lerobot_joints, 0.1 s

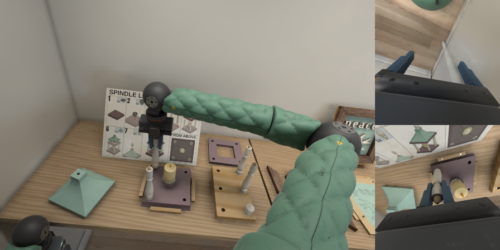R joints 89 54 -90 122 -91 90 -103, 649 -209 1023, 0 0 -100, -16 -99 0, 21. L joints -15 0 -12 130 -4 -115 10, 428 151 677, 0 0 -100, 0 100 0, 110. Torso joints 693. Camera 108 -199 1528, 79 -17 -59, -13 -98 12
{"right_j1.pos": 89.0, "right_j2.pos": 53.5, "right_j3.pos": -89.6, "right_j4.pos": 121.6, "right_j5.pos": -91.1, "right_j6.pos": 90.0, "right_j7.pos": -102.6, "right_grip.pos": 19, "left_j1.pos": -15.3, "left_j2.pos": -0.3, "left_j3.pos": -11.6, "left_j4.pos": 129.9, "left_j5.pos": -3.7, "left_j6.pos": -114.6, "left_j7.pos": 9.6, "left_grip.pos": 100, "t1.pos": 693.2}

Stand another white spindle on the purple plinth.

{"right_j1.pos": 88.3, "right_j2.pos": 53.6, "right_j3.pos": -89.9, "right_j4.pos": 121.7, "right_j5.pos": -91.9, "right_j6.pos": 89.5, "right_j7.pos": -102.5, "right_grip.pos": 0, "left_j1.pos": -15.3, "left_j2.pos": -0.3, "left_j3.pos": -11.6, "left_j4.pos": 129.9, "left_j5.pos": -3.7, "left_j6.pos": -114.6, "left_j7.pos": 9.6, "left_grip.pos": 100, "t1.pos": 693.2}
